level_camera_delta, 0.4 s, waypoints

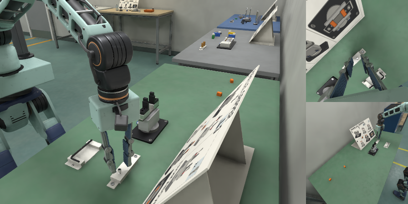R -86 394 416, -1 100 0, -84 -1 -54, 30. Base. Camera 455, 0 48 88, 100 0 0

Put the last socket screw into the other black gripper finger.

R500523500
